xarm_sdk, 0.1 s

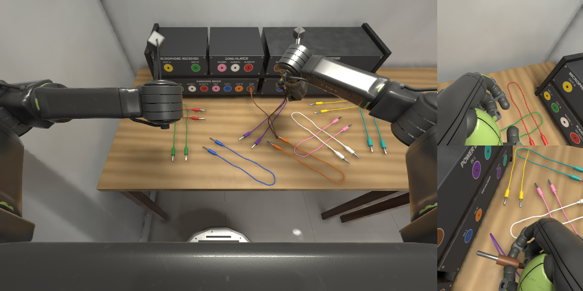R 630 -237 162, 49 29 -82, -1 -94 -34, 1, tips 17 35 106, 19 57 108, 7 46 61, -10 44 55, -23 42 50. L 488 151 272, 71 -24 -66, -17 -97 17, 14, tips 17 -26 106, 18 -67 108, 6 -43 75, -10 -40 66, -21 -39 60. Base. Head 0 58. Camera 93 0 640, 52 0 -85, 0 -100 0
right.set_servo_cartesian([629.9, -236.6, 162.3, -157.8, -27.7, -11.1])
right.set_gripper_position(8)
right.move_thumb(17.4, 35.2, 105.7)
right.move_index(19.0, 56.5, 107.5)
right.move_middle(6.6, 45.6, 61.2)
right.move_ring(-10.2, 44.0, 54.5)
right.move_little(-22.8, 42.5, 49.8)
left.set_servo_cartesian([487.5, 151.0, 271.9, 165.5, -46.7, 1.0])
left.set_gripper_position(127)
left.move_thumb(16.8, -25.9, 106.0)
left.move_index(17.5, -67.0, 107.6)
left.move_middle(6.1, -43.4, 74.6)
left.move_ring(-10.0, -40.2, 66.3)
left.move_little(-21.3, -39.0, 59.9)
base.move(0.0, 0.0, 0.0)
head.move(0.1, 58.3)

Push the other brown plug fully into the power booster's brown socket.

right.set_servo_cartesian([629.6, -236.4, 162.3, -157.9, -27.8, -10.9])
right.set_gripper_position(0)
right.move_thumb(19.1, 50.2, 97.5)
right.move_index(21.6, 41.7, 98.3)
right.move_middle(6.6, 45.4, 61.0)
right.move_ring(-10.3, 43.7, 55.0)
right.move_little(-21.7, 42.3, 50.3)
left.set_servo_cartesian([487.2, 150.6, 272.1, 165.4, -46.7, 1.0])
left.set_gripper_position(129)
left.move_thumb(16.8, -25.8, 106.0)
left.move_index(17.5, -67.1, 107.6)
left.move_middle(6.1, -43.4, 75.1)
left.move_ring(-9.3, -40.3, 66.4)
left.move_little(-20.6, -39.1, 59.9)
